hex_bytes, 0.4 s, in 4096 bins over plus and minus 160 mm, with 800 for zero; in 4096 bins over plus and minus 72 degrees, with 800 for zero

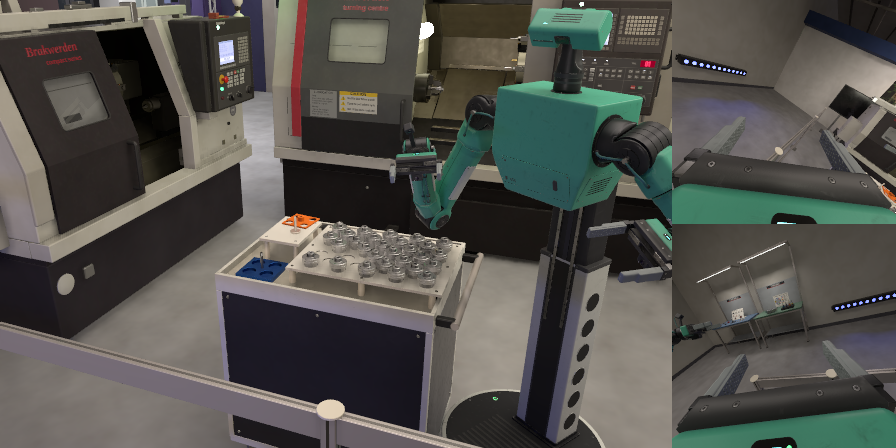R 209 480 1463, -14 7 -99, -98 11 15, 110. L 510 473 980, -99 7 -14, -15 -31 94, 110. Base. Camera 973, 0 39 92, 100 0 0

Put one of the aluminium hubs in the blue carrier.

7938CD7A77CC7E48135D1800800800800800800000800800800
